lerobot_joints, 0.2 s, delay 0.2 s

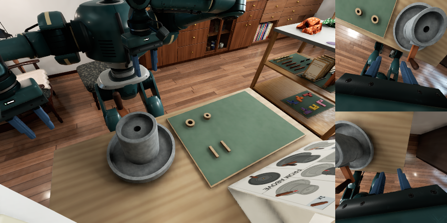R joints 101 67 -82 112 -78 104 -148, 399 -301 227, 1 3 -100, 27 -96 -3, 34. L joints 111 21 -81 115 -65 97 -74, 308 27 264, 0 1 -100, 16 -99 -1, 52. Torso joints 346. Base. Camera 772 -113 535, -65 30 -70, 43 90 -2
{"right_j1.pos": 101.0, "right_j2.pos": 66.8, "right_j3.pos": -81.5, "right_j4.pos": 112.1, "right_j5.pos": -77.5, "right_j6.pos": 103.8, "right_j7.pos": -148.2, "right_grip.pos": 31, "left_j1.pos": 111.1, "left_j2.pos": 21.1, "left_j3.pos": -80.7, "left_j4.pos": 115.1, "left_j5.pos": -65.0, "left_j6.pos": 96.8, "left_j7.pos": -73.7, "left_grip.pos": 47, "t1.pos": 346.2, "forward.pos": 0.0, "left.pos": 0.0, "turn_left.pos": 0.0}

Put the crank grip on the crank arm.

{"right_j1.pos": 101.0, "right_j2.pos": 66.8, "right_j3.pos": -81.6, "right_j4.pos": 112.1, "right_j5.pos": -77.5, "right_j6.pos": 103.9, "right_j7.pos": -148.2, "right_grip.pos": 31, "left_j1.pos": 112.0, "left_j2.pos": 28.1, "left_j3.pos": -79.7, "left_j4.pos": 117.2, "left_j5.pos": -63.0, "left_j6.pos": 99.5, "left_j7.pos": -77.6, "left_grip.pos": 48, "t1.pos": 346.2, "forward.pos": 0.0, "left.pos": 0.0, "turn_left.pos": 0.0}
